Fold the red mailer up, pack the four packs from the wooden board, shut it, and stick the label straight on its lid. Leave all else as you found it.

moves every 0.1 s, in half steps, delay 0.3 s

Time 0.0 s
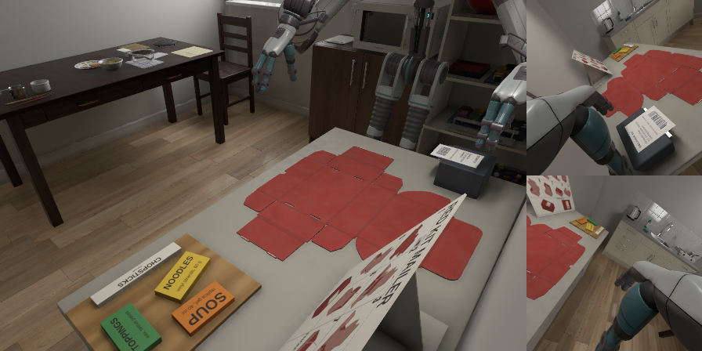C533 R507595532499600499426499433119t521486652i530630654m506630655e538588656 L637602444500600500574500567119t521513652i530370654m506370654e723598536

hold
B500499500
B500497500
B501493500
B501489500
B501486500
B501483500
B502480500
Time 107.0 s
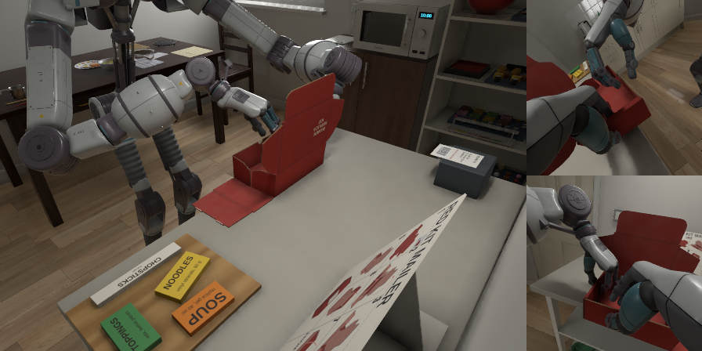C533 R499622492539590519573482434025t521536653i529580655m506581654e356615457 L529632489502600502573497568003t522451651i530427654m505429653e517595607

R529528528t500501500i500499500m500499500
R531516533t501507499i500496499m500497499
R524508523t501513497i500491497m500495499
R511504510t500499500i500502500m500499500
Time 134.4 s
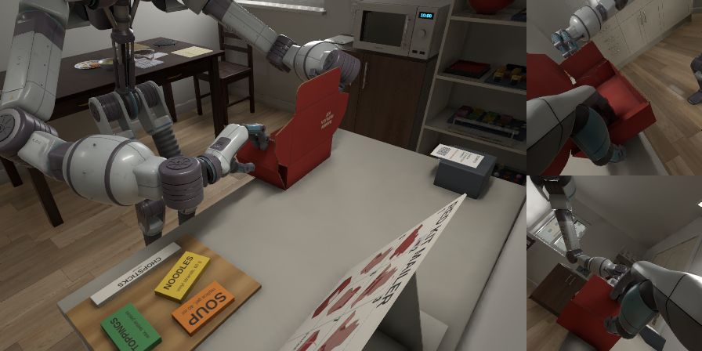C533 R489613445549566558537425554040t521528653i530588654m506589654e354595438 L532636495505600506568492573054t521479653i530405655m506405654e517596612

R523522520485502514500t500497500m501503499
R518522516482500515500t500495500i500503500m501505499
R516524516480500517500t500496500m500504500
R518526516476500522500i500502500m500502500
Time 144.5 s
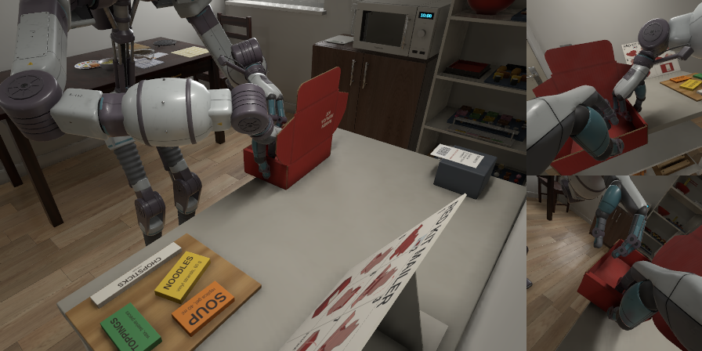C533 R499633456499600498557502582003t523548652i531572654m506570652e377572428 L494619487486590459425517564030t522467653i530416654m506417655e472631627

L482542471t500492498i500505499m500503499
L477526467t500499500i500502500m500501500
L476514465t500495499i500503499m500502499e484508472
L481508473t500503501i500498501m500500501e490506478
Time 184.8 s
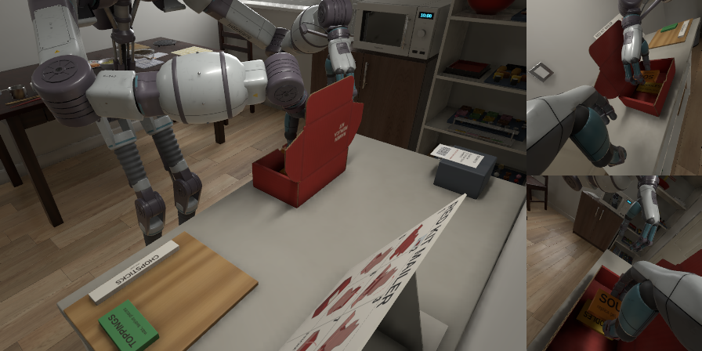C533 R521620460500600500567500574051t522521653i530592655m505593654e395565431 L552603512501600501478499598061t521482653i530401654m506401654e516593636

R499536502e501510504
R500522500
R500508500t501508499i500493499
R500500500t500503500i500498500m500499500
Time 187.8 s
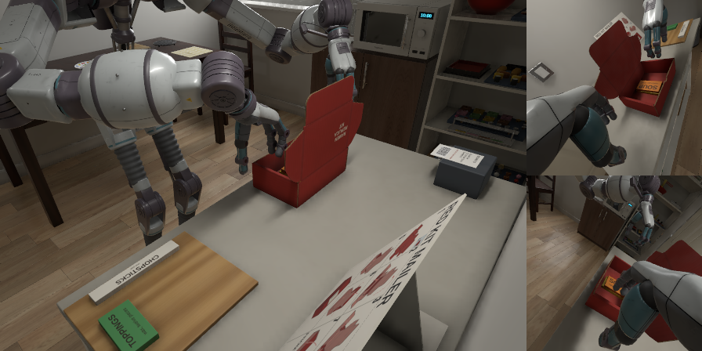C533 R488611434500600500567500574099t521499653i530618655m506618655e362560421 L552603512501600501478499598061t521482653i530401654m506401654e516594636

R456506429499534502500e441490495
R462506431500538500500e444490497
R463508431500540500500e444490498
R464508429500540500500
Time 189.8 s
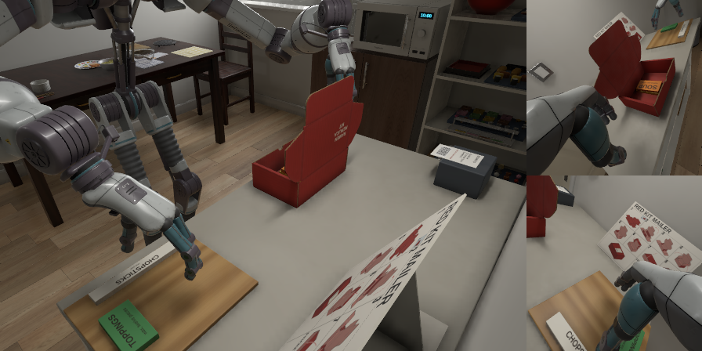C533 R446617362500600501592500461119t521488652i530628654m506628655e321552421 L552603512501600501478499598061t521482653i530401654m506401654e516593636

R471550440497534501500
R475560448499526502500
R485546468499514502500
hold
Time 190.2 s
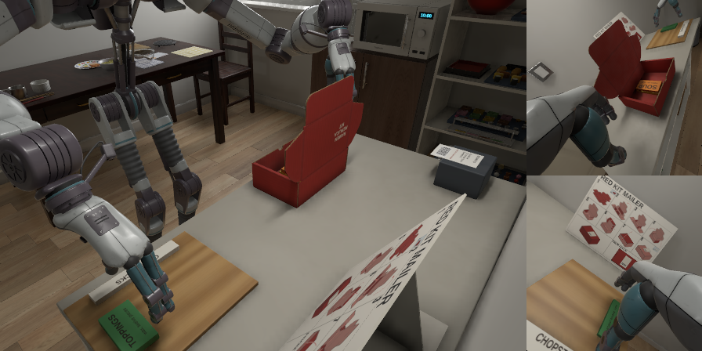C533 R439623347500600500576500435119t521488652i530628654m506628655e321552421 L552603512501600501478499598061t521482653i530401654m506401654e516594636

hold
R501498503498500499500
hold
hold
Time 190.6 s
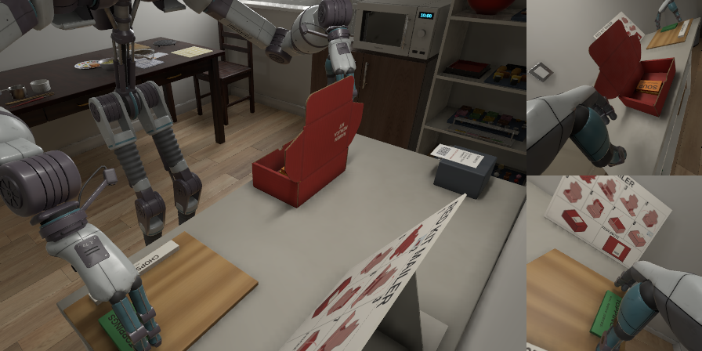C533 R437629343500600500571501430119t521488652i530628654m506628655e323554421 L553603512501600501478499598061t521482653i530401654m506401654e516593636

hold
R500502500
hold
R498502499
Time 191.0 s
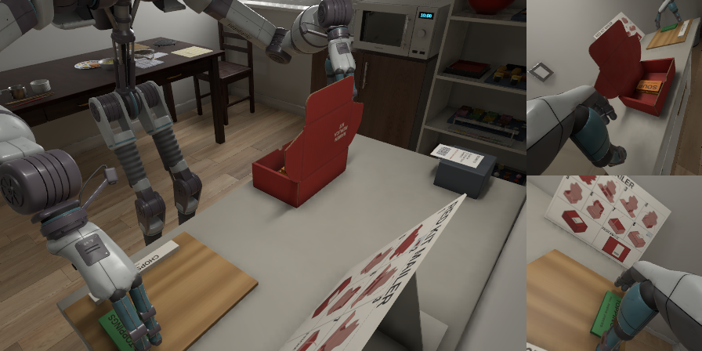C533 R437629343500600500571500430119t521488652i530628654m506628655e322555421 L553603512501600501478499598061t521482653i530401654m506401654e516594636

hold
hold
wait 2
R500504500
R498508499
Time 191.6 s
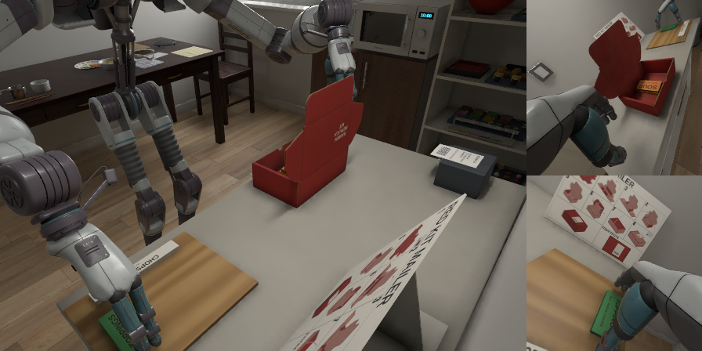C533 R437629342500600500571500430119t521488652i530628654m506628655e322555421 L553603512501600501478499598061t521482653i530401654m506401654e516594636

R498512499
R499510497
R499510497
R499510497
R498512499
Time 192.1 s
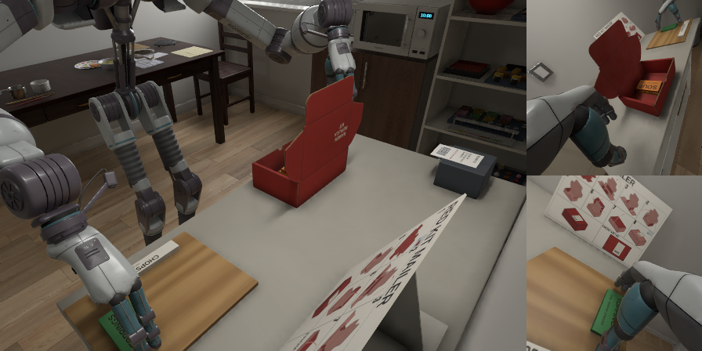C533 R436631342500600500571500430119t521488652i530628654m506628655e322555421 L552603512501600501478499598061t521482653i530401654m506401654e516594636

R498510499
R499510497
R499510497
R498510499
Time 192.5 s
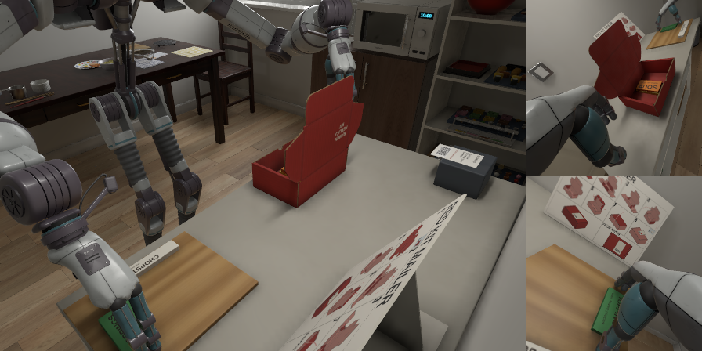C533 R436633342500600500571500430119t521488652i530628654m506628655e323556422 L553603512501600501478499598061t521482653i530401654m506401654e516594636

R498510499
R500500500
hold
hold
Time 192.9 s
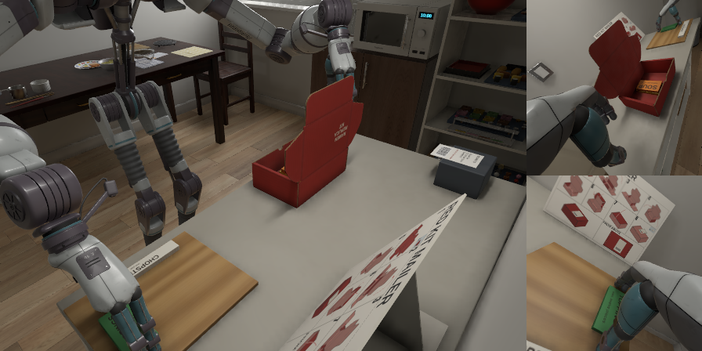C533 R436635342500600500571500430119t521488652i530628654m506628655e323557422 L553603512501600501478499598061t521482653i530401654m506401654e516593636

hold
hold
hold
R500498500
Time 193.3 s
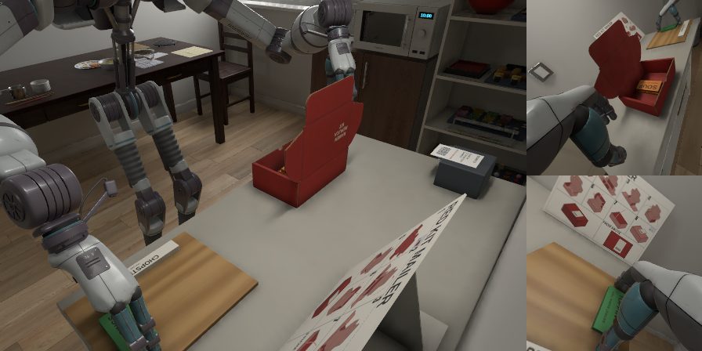C533 R436635342500600500571500430119t521488652i530628654m506629655e323557422 L552603512501600501478499598061t521482653i530401654m506401654e516594636

R500496500t500504501i500496501m500499500
R500496500t500508501i500493501m500495500
Rt500511501i500490501m500492500
Rt500511500i500490500m500490500
Rt500510500i500490500m500489500
Rt500498500i500503500m500489500
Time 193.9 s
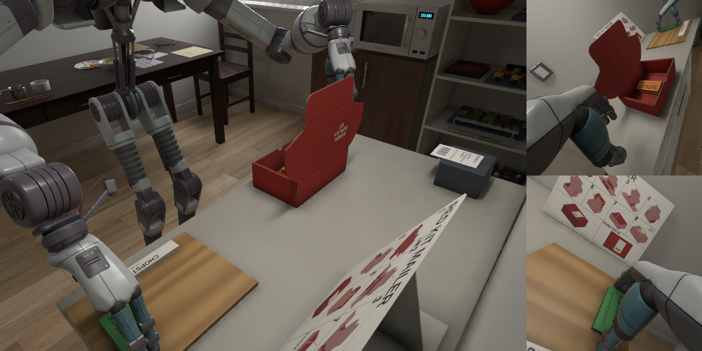C533 R436634342500600500571500430110t521494654i530622655m506626655e323557422 L553603512501600501478499598061t521482653i530401654m506401654e516594636

Rt500502500i499500500m500502500
Rt500509501i500498500m500503500
Rt500516501i500492501m500502500
Rt500512501m500497500
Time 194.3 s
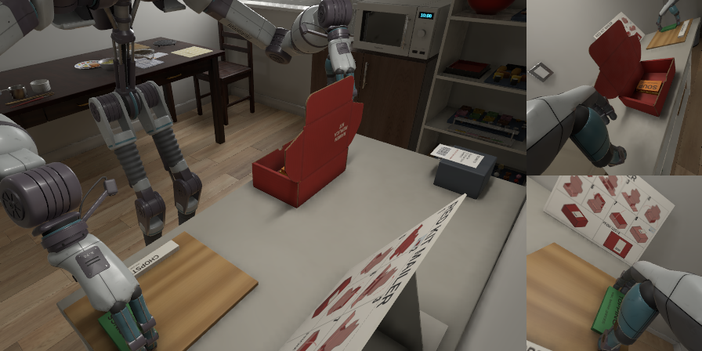C533 R436634342500600500571500430098t521497653i530617655m506615655e323557422 L553603512501600501478499598061t521482653i530401654m506401654e516594636

Rt501511501i500491501m500495500
hold
hold
hold
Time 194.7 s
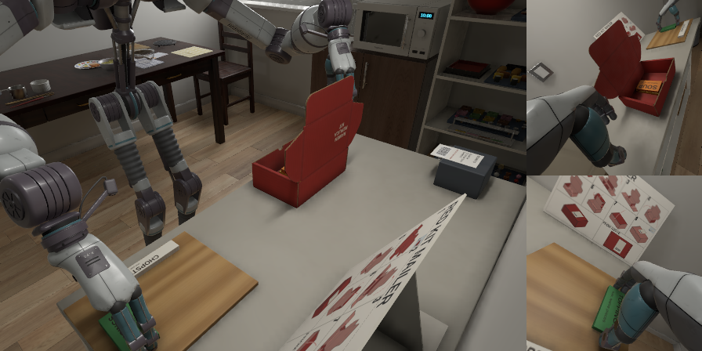C533 R436634342500600500571500430095t521502654i530617655m506618655e323557422 L553603512501600501478499598061t521482653i530401654m506401654e516594636

R500498500
hold
R500498500
hold
hold
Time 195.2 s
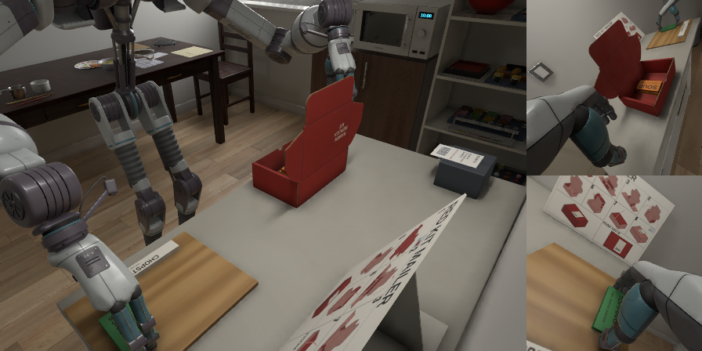C533 R436634342500600500571500430095t521502654i530616655m506617655e323557422 L553603512501600501478499598061t521482653i530401654m506401654e516594636

R503458511500496500500
R506424525500492500500
R511418544500478500500
R511450563500466500500
R515466570502460501500
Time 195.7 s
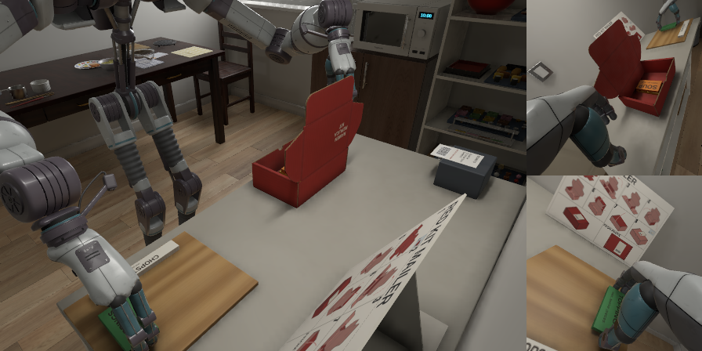C533 R436629343500600500573500431095t521502654i530616655m506617655e322556422 L553603512501600501478499598061t521482653i530401654m506401654e516594636

R516472573502458501500
R520474574502458501500e489486501
R525478573503458499500e496490499
R531480571503458499500
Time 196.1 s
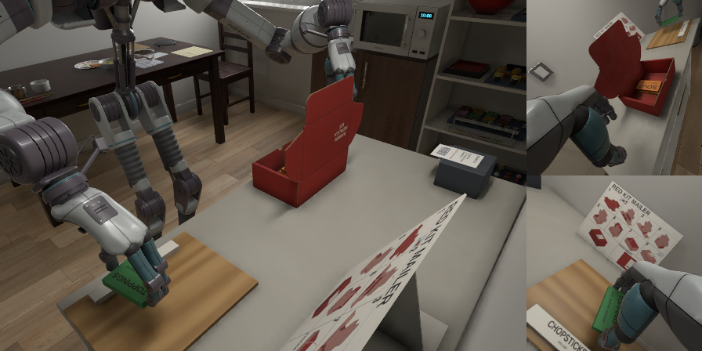C533 R439618355500600499586500449095t521502654i530616655m506617655e317551422 L552603512501600501478499598061t521482653i530401654m506401654e516594636

R536490571503458499500
R543492569502458501500
R545496567502458501500
R547496568502458501500
